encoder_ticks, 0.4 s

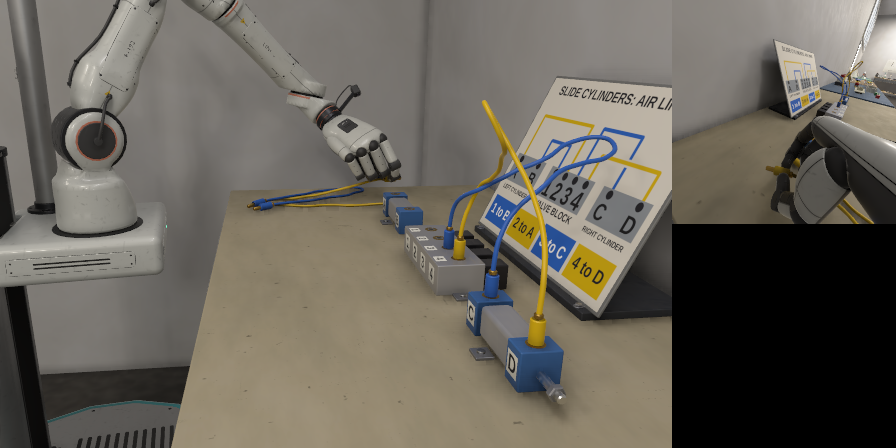R joints -22 23 109 -86 63 138, 697 52 40, 49 -4 -87, 19 -97 14, 0, tips 25 52 154, 26 81 156, 9 64 89, -14 61 79, -31 60 72. Torso joints 447. Base. Camera 244 -1207 332, 24 93 -28, 97 -25 0
1802,2309,3293,1069,2766,3623,0,25,52,154,26,81,156,9,64,89,-14,61,79,-31,60,72,447,0,0,2048

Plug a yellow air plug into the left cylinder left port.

1796,2273,3325,950,2792,3422,0,28,71,143,30,63,145,9,64,89,-14,61,79,-30,59,73,447,0,0,2048
